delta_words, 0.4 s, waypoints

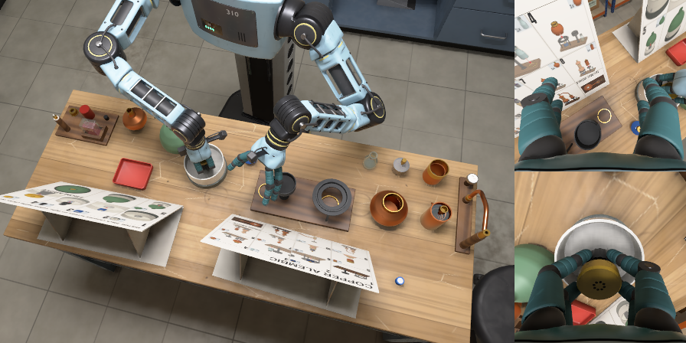R -228 1140 517, 0 100 0, 38 0 -92, 19, tips 19 -18 130, 19 16 131, -19 14 129, -19 -16 130. L -66 984 387, -46 78 -42, -68 0 73, 112, tips 19 66 131, 19 -66 131, -19 -66 131, -19 66 131. Base. Camera 1214, -5 92 39, 100 5 0

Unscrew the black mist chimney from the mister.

R up 4 tipaway 0 open 1t500498500i500502500m500502500r500498500 L away 1 tipaway 0i500500500m500500500 B500500499
